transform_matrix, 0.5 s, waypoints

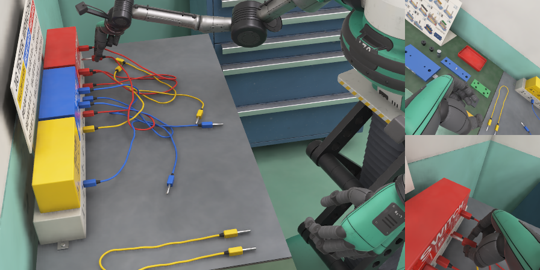R 524 -656 114, 35 -6 -93, -19 -98 -1, 2, tips 16 34 124, 17 57 125, 6 45 63, -11 42 56, -22 42 51. L 422 304 318, 14 -81 -57, -81 -42 40, 25, tips 15 -26 124, 21 -67 126, 4 -67 125, -12 -68 122, -27 -69 109. Base. Camera 804 769 939, -30 -72 -62, -91 41 -3
right matrix: 0.916 -0.191 0.354 0.524 -0.182 -0.982 -0.058 -0.656 0.358 -0.011 -0.934 0.114; gripper: 0.002; thumb: 0.016 0.034 0.124; index: 0.017 0.057 0.125; middle: 0.006 0.045 0.063; ring: -0.011 0.042 0.056; little: -0.022 0.042 0.051
left matrix: 0.562 -0.814 0.143 0.422 -0.403 -0.421 -0.812 0.304 0.722 0.399 -0.565 0.318; gripper: 0.025; thumb: 0.015 -0.026 0.124; index: 0.021 -0.067 0.126; middle: 0.004 -0.067 0.125; ring: -0.012 -0.068 0.122; little: -0.027 -0.069 0.109
base: 0.000 0.000 0.000

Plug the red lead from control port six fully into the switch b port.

right matrix: 0.916 -0.188 0.355 0.534 -0.180 -0.982 -0.058 -0.658 0.359 -0.011 -0.933 0.115; gripper: 0.000; thumb: 0.017 0.049 0.118; index: 0.019 0.043 0.119; middle: 0.006 0.044 0.063; ring: -0.011 0.043 0.056; little: -0.022 0.041 0.051
left gripper: 0.026; little: -0.027 -0.070 0.109
